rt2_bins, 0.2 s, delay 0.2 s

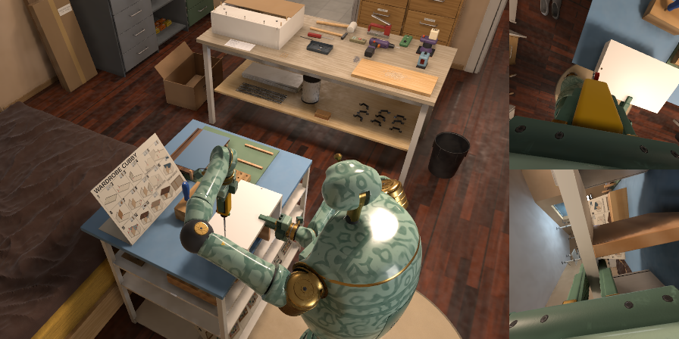R 475 -87 166, 96 27 1, 0 0 -100, 16. L 484 104 411, 4 2 -100, 40 -92 -1, 42. Base. Camera -299 798 1562, 49 -53 -69, -74 -68 0

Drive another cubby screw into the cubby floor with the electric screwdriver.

0 128 128 128 128 128 128 255 130 125 123 127 128 128 252 128 128 128
